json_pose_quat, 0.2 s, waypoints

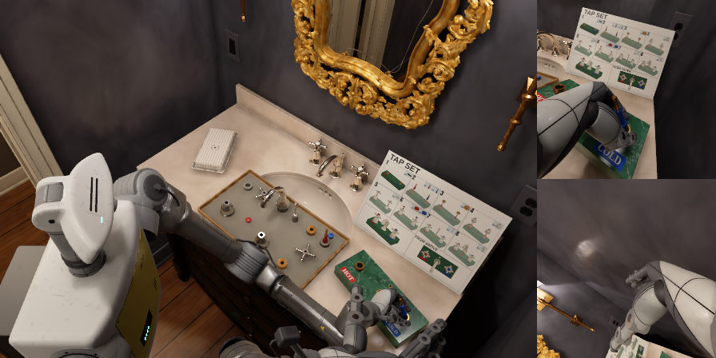R 583 -147 688, 50 85 -13, 86 -51 -3, 104, tips 9 -10 133, 25 112 135, 7 113 135, -11 113 131. L 796 127 77, 71 -16 -68, -22 -97 0, 14, tips 15 -29 134, 16 -72 135, 7 -47 80, -10 -43 71. Base. Camera 402 -435 1288, -1 67 -74, 100 0 -1
{"right": {"position": [0.583, -0.147, 0.688], "rotation": [0.335, -0.658, -0.365, -0.567], "gripper": 0.104, "thumb": [0.009, -0.010, 0.133], "index": [0.025, 0.112, 0.135], "middle": [0.007, 0.113, 0.135], "ring": [-0.011, 0.113, 0.131]}, "left": {"position": [0.796, 0.127, 0.077], "rotation": [0.045, 0.912, -0.103, 0.395], "gripper": 0.014, "thumb": [0.015, -0.029, 0.134], "index": [0.016, -0.072, 0.135], "middle": [0.007, -0.047, 0.080], "ring": [-0.010, -0.043, 0.071]}, "base": [0.000, 0.000, 0.000]}

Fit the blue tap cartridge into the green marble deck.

{"right": {"position": [0.583, -0.147, 0.687], "rotation": [0.335, -0.658, -0.366, -0.567]}, "left": {"position": [0.792, 0.129, 0.080], "rotation": [0.058, 0.916, -0.167, 0.360], "middle": [0.007, -0.047, 0.079], "ring": [-0.011, -0.043, 0.071]}}
